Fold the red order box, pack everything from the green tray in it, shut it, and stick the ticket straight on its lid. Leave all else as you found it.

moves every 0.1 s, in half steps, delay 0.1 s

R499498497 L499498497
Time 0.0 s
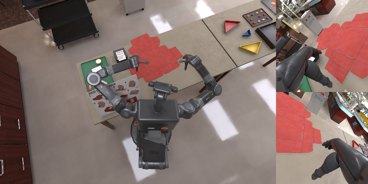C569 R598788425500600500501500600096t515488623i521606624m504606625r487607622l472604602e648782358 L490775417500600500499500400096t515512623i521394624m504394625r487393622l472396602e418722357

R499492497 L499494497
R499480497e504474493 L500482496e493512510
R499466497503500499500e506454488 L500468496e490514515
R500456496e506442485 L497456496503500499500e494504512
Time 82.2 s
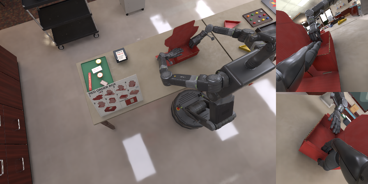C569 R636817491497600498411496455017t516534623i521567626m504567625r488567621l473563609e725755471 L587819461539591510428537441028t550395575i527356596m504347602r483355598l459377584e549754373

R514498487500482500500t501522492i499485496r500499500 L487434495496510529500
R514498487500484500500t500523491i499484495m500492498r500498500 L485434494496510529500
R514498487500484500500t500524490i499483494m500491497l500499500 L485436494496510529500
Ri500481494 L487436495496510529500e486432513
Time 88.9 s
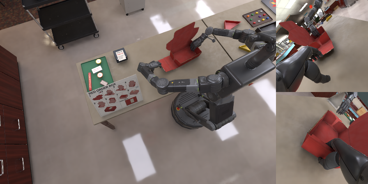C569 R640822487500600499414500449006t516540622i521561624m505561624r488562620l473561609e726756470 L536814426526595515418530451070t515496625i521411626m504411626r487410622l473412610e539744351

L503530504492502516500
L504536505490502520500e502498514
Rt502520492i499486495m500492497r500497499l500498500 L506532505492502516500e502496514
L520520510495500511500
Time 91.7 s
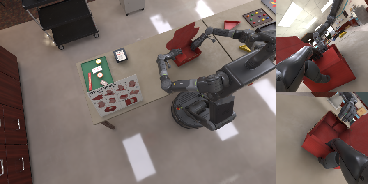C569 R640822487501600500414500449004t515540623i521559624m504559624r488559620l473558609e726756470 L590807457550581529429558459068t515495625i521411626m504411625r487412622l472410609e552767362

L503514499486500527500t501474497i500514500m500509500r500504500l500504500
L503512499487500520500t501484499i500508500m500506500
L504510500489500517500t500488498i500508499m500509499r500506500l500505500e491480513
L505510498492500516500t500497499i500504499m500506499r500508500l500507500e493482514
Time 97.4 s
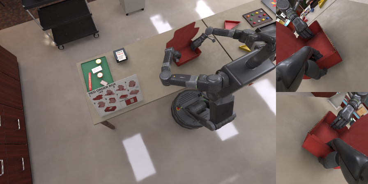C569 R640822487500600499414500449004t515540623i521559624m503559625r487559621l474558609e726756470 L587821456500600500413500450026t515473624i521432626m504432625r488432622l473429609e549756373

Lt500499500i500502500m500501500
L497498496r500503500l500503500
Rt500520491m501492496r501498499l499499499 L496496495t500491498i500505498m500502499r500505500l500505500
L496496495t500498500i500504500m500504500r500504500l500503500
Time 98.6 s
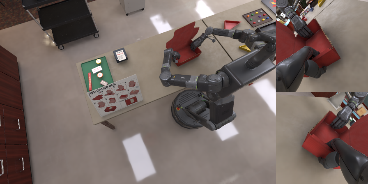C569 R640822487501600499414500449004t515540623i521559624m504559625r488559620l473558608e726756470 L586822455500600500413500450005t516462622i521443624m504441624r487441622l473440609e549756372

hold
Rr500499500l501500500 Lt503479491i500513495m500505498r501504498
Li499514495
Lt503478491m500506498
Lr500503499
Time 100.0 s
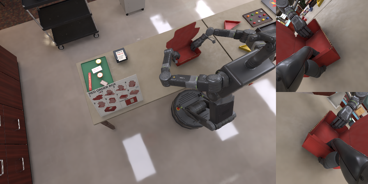C569 R640822487496599510412501452004t515540623i521559625m504559625r488559620l474558608e732756469 L584822456495599509412500453004t516462623i522443625m504442624r487441622l473441609e548756369

R502498487533502519500t499511496i499492497l499502501 L501502494534500517500t501485494i499510496r500502499
R503500490533500519500t499511496m500495498 L502504492534500517500t501487495i499508497m500503498
R504502493534500517500i500493498 L504504493534500517500t501488496i499507497
R504502493536500518500t500512496l500499500 L504504493534500517500t501489496
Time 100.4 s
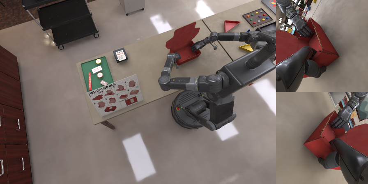C569 R640822485483593533412500453005t514539623i520558624m504558624r488559621l473560609e741757466 L584822456483593533412500453005t515463623i521444625m505442625r487442621l473442609e545756361

R504502493536500518500t501512496 L505504491536500518500i499507498r501501500
R505506491533500519500 L505508491534500517500t501488496i499507498
R504510493531498518500 L504514493532500516500
R505520494521498511500t500512496i499495498 L503520495520500510500
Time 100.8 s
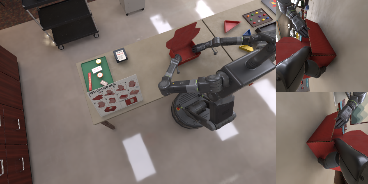C569 R639821485471580553411499454005t516537624i521557624m504557624r488558621l473559609e747761461 L584822455472579555411501453005t514463623i521444625m504443624r488442622l473442609e546760352

R506532496t501514495m500498500 L502528496t503487495m500502499
R505542498t501514495i500496499m500499500 L500536500
R504548500t501514495i500497499 L498540499499500502500
Rt501514495 L497540496t503486496r500502499
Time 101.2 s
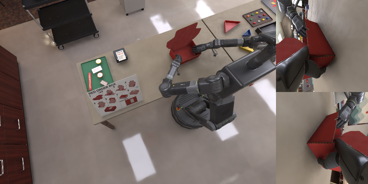C569 R639822485471579554411499455006t515535624i521555624m504556624r488558621l473559609e747762460 L585822456471578556412501453005t514465623i521446624m504444624r488442621l473442609e547762352

Rt501514496
Rt501513496i500499500 L497536496
Rr500501500
hold
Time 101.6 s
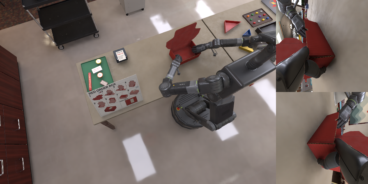C569 R639822485472580553411499455006t515535625i521556624m504556624r488559621l473559609e746762461 L585823456471579555412501452005t513465624i521446624m504444623r488443621l473442609e547762352

R510540498512496504500t501513496m500501500
Rt501512496
hold
R507536499t501514496 L497532496t504482494i500507498m500502500
R505520498505498503500t502521493i500495498m500498499 L498518495504502502500t505475490i500510496m500504499l500501500
R504506497502500501500t503525490i500492497m500496499r500499500l500499500 L500504496500500500500t505475489i499511495r500502499
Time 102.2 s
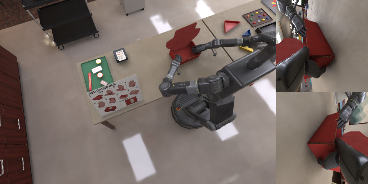C569 R639823484474581552411500455006t514536624i521556624m504557624r488559621l473559609e746762461 L585823455471579554412500452005t513464623i521446625m504444624r488443621l473442609e547761352

R501502498503500504500t503525490 L500500496t505474490i499512495m500505498
R499500497t503523491 Lt504476490
R500492496t503521492 L502492496t504477491i500511495r500501500
R499480497t502520492i499492497 L501480498t504479492i500511496
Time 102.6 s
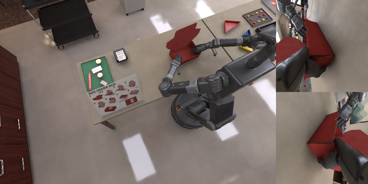C569 R640822484474581553410500456004t515537624i521556624m504557624r488558621l473558609e747762460 L585822455471580553412500452004t514464623i521445625m504444624r488443621l473443609e547761351

R498462499t502518493i499493497 L500460500t503481493i499510496m500504499
R500446500t502517494 L501444503t503482494i499509497
R501440498t502516494 L502440501t502483494m500503499
R499438497500498500500i500494498m500497499 L503440499t502485495i499508497
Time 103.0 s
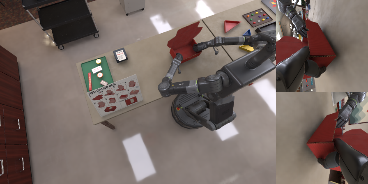C569 R639812485473580553411500455005t515537624i521556624m504557624r488558621l473558609e749759462 L585812455471579554412500452005t514464624i521445625m504444625r488443621l473443609e545757350

R499438497 L503438499t502486495i499507497
R498440499 L500438500t502487496m500502499
R499440497t502515495 L500440500i500506498
R501444498 L502444501
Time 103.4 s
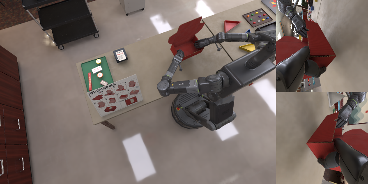C569 R639799484473580553411500455005t515537624i521557625m504557624r488558621l473558609e750753464 L585799455471579554412500452005t514465624i520445625m504444624r488443621l473443609e542752350

R501462498 L503464499
L503486499
hold
hold
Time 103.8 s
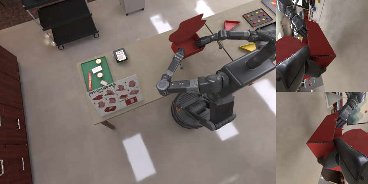C569 R639795485473580553411500455005t515537624i521557625m504557624r488558621l473558609e750751465 L585795455471579554412501452005t514465624i521445625m504444624r488443621l473443609e541751351

Lt501488496
B498502499
B495506496
B492510493
Rt501514495 B488514490
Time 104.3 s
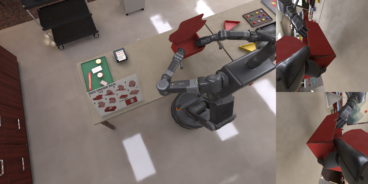C569 R640795483473580553411500455005t515537624i521557625m504557624r488558621l473558609e750751461 L585795454471579554412500453005t514465624i521445625m504444624r488443621l473443609e540751349

Lt501487496 B485518487
B482522485
B479526483
B476530480
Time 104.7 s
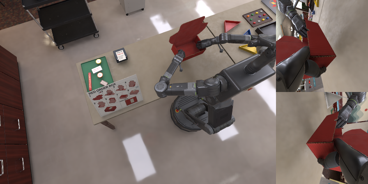C569 R640795474475580554409500459005t515537624i521557625m504557624r488558621l473558609e749751446 L584795447474579555410500457005t513465624i521445625m504444624r488443621l473443609e535751344

B474533477
B471537475
B468540472
B466542471
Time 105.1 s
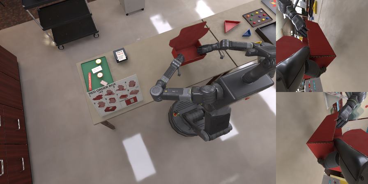C569 R640795458479580556406500466005t515537624i521557625m504557624r488558621l473558609e746751421 L582795435478579557407500463005t513465624i521445625m504444624r488443621l473443609e525751336

B464545470
B462548468
B461550466
B459553464
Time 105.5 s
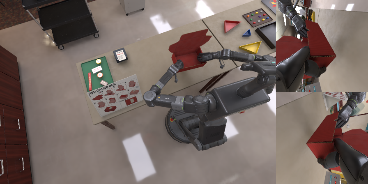C569 R638795436485580558403500475005t515537624i521557625m504557624r488558621l473558609e740751389 L578795420483579559404500473005t513465624i521445625m504444624r488443621l473443609e511751326

B458554463
B457555463
B456556462
R498498499 B455557461
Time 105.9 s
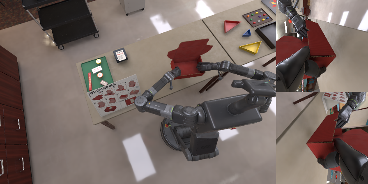C569 R632795412491580559401500486005t515537624i521557625m504557624r488558621l473558609e728751352 L571795402490579561401500484005t513465624i521445625m504444624r488443621l473443609e493751316

B455557461
B454558461
B455558462
B456557462
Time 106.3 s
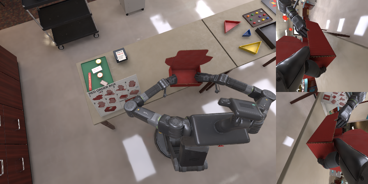C569 R624795386499580560400500498005t515537624i521556625m504557624r488558621l473558609e712751316 L562795384498579561400500496005t513465624i521445625m504444624r488443621l473443609e475751308

B456557461
B457555462
B458554464
B460551466
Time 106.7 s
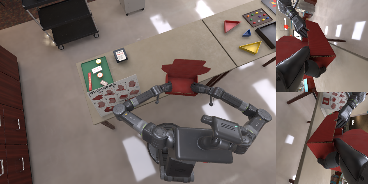C569 R612795363506580560400500510005t515537624i521556625m504557624r488558621l473558609e692751283 L551795368505579561400501507005t513465624i521445625m504444624r488443621l473443609e455751303

B461549467
B463547468
B464546469
B467542471
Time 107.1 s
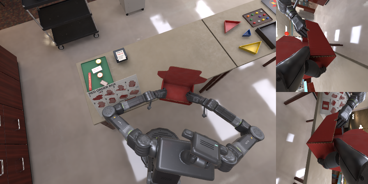C569 R600795344512580559402500520005t515537624i521556625m504557624r488558621l473558609e672751257 L539795355511579560402501518005t513465624i521445625m504444624r488443621l473443609e439751300

B469539473
B471536475
B474532478
B477529480
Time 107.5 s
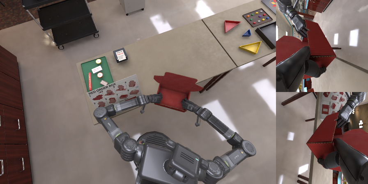C569 R589795330517580558404500528005t515537624i521556625m504557624r488558621l473558609e655751238 L530795346516579559403501525005t513465624i521445625m504444624r488443621l473443609e426751299

B479525483
B482521486
L503498499 B486517488
B490514490
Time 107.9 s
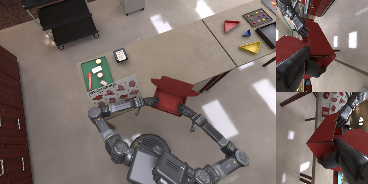C569 R582795322519580557405500533005t515537624i521556625m504557624r488558621l473558609e644751228 L523795340519579559405501530005t513465624i521445625m504444624r488443621l473443609e418751299

B493509494
B496505497
hold
B497502497
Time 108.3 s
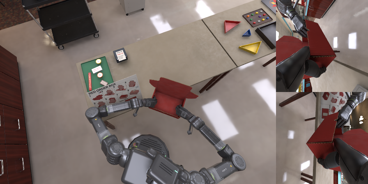C569 R580795319520580556406500534005t515537624i521556625m504557624r488558621l473558609e641751225 L521795339520579558405501532005t513465624i521445625m504444624r488443621l473443609e415751299

B493504494
Ri499494498m500496498 Lt500487496r500500501 B489507490
B485510486
B481513482
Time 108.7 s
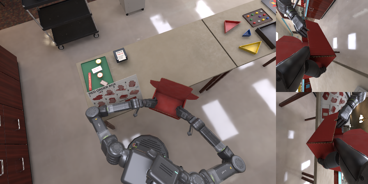C569 R579795315521580556407500536005t515536624i521556625m504556624r488558621l473558609e637751218 L521795336521579558406500534005t513465624i521445625m504444624r488443622l473443609e413751299

Lr500502499 B477515479
B474517476
B471520473
B468522470
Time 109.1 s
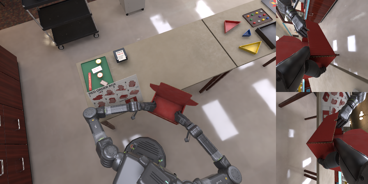C569 R575795303525580554410500543005t514536624i521556625m504556624r488558621l473558609e626751201 L519795328525579556409500540005t513465624i521445625m504444624r488443622l473443609e409751298

B464525466
B462527464
B459529462
B456530459
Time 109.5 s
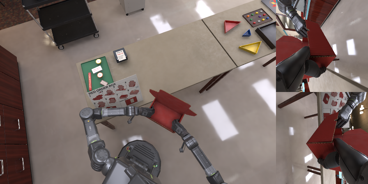C569 R568795285531580551415500552005t514536624i521556625m504556624r488558621l473558609e606751177 L514795316531579553413500550005t513465624i521445625m504444624r488443622l473443609e401751298

B454533455
B452535453
Rt500514496 B449536452
B447537451
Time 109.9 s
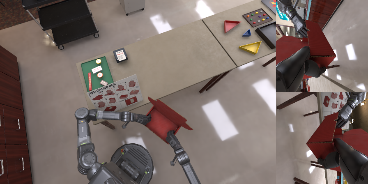C569 R555795263538580546423500563005t514536624i521556625m504556624r488558621l473558609e578751150 L507795301538579548421500561005t513465624i521445625m504444624r488443622l473443609e392751299

B445539448
B444540446
Rt501512496i500495498m500497499 B443542445
Rt501511496 B443542445
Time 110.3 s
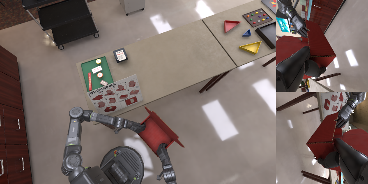C569 R537795239545580540434500575005t514536625i521556625m504556624r488558621l473558609e540751124 L495795284545579542432500573005t513465624i521445625m504444624r488443622l473443609e381751301

Rt500510496i500496498 B441542444
Rm501498499r500501500 B440543443
Rt500512496m501497498 B440544442
Rt501515495i500494498r499500500 Ll499500500 B440544443
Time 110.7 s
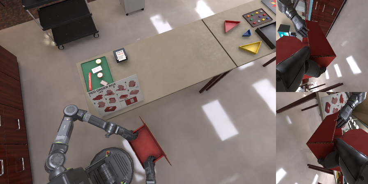C569 R513795217551580532448500585005t514536624i521556624m504556624r488559621l473558609e496751104 L479795269552579533446500584005t513465624i521445625m504444624r488443622l473443609e370751306

Rt501519493i499492497m500496498 B440544443
Rt502520493i499491497r500499500 B441543443
Rm500495498l500499500 B441543443
B442542444
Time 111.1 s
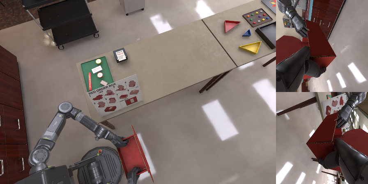C569 R485795200556580522464500593004t514537624i520556624m504556624r488558621l473558609e448751091 L461795257557579523461500592005t513465624i521445625m504444624r488443622l472443609e360751312

Rt502518493 B443541446
Rt501517494i500492497 B444540447
Rt501516494m500496498 B446539449
Ri500493497 B448538450
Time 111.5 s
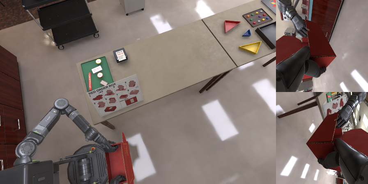C569 R456795189559580512480500598004t514537624i520556624m505556624r488558621l473557609e403751087 L442795249560579514477500597005t513465624i521445625m504444624r488443622l472443609e352751319

Rt501515494 B449536451
Rt501515495 B452534454
B454532457
Rt501517494i500492497 B456531459
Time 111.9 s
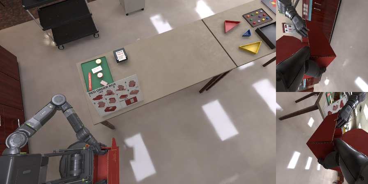C569 R430795183560580504494500600005t514536624i520556624m504556624r488558621l473557609e363751090 L425795244561579505492501600005t513465624i521445625m504444624r488443622l472443609e346751327

Rt502518493 B459529460
B462527464
B464525467
B468522470
